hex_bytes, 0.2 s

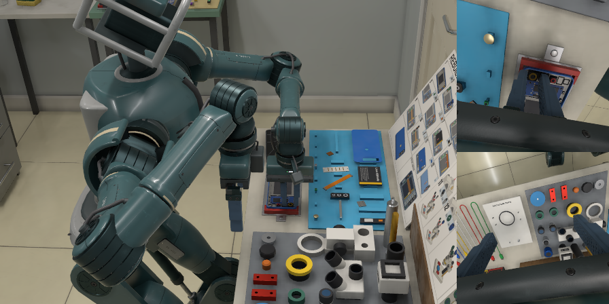R -24 734 896, 0 100 0, 11 0 99, 110. L 91 1030 1255, 0 100 0, -99 0 11, 17. Base. Camera 1061, -3 57 82, 100 6 0

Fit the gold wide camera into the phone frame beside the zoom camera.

800800800800800800000800800800800800800D72800800800
